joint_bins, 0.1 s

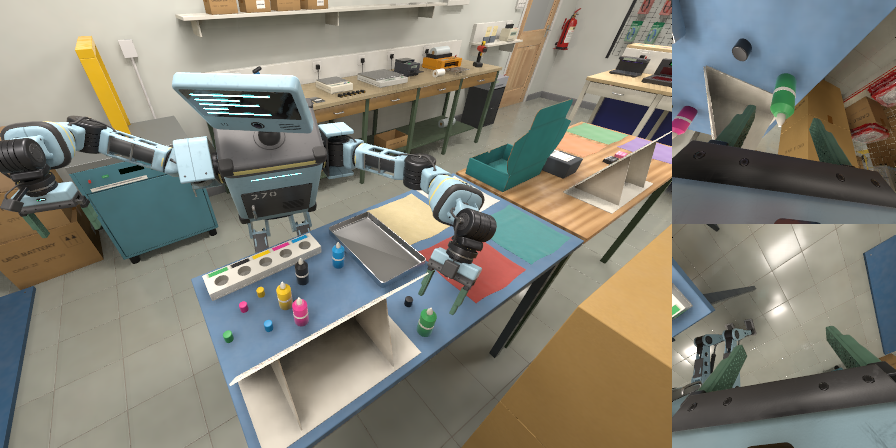R joints 69 119 -23 105 117 -101 3, 302 -560 240, 0 0 -100, 0 -100 0, 110. L joints 127 38 -92 49 -65 74 -51, 713 318 111, 26 -43 -86, 86 51 0, 75. Torso joints 348. Base. Camera 1089 -61 740, -75 22 -63, 29 96 -1

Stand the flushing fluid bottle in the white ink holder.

128 128 128 128 128 128 128 255 124 125 128 126 127 124 127 174 128 128 128 128
